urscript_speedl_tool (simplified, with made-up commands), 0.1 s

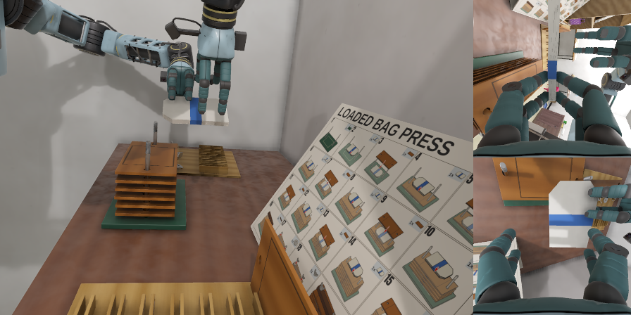R -47 68 704, -7 93 37, -17 -37 91, 107, tips 19 -62 131, 19 61 131, -19 61 131, -19 -61 131. L -118 103 792, 15 41 -90, 6 -91 -40, 4, tips 19 10 129, 19 -10 130, -19 -10 130, -19 10 130. Base. Camera 333, 3 27 96, 100 -10 0

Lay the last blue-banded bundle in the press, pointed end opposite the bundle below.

right: speedl(in_tool([0.006, 0.002, 0.122, 0.00, 0.00, 0.00]), a=5)
right: rq_move(11)
right: set_thumb([0.000, 0.000, 0.000])
right: set_index([0.000, 0.000, 0.000])
right: set_middle([0.000, 0.000, 0.000])
right: set_ring([0.000, 0.000, 0.000])
left: speedl(in_tool([-0.022, 0.028, 0.074, 0.00, 0.00, 0.00]), a=5)
left: rq_move(255)
left: set_thumb([0.000, 0.000, 0.000])
left: set_index([0.000, 0.000, 0.000])
left: set_middle([0.000, 0.000, 0.000])
left: set_ring([0.000, 0.000, 0.000])
set_base([0.000, 0.000, 0.00])
